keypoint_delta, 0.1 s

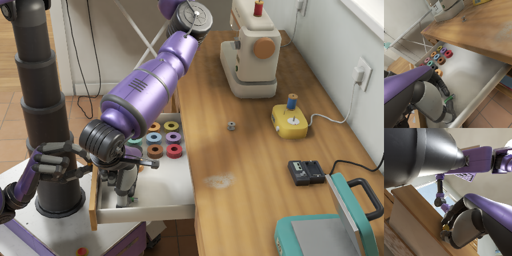R -306 966 1115, 100 -3 7, -4 -98 17, 16, tips 26 59 217, 42 100 219, 11 101 219, -17 75 98, -38 74 89. L -157 991 972, -1 99 -12, -9 -12 -99, 4, tips 29 -60 195, 31 -104 198, 10 -76 129, -17 -70 116, -38 -69 104. Camera 996, 2 59 81, 100 -4 0

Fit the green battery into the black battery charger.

R499500499500485503501513498t501527491i497486495m499488495r500501499l501500500 L500503500500500503499499494t500495500i503505500m498499501r500500501l501500500
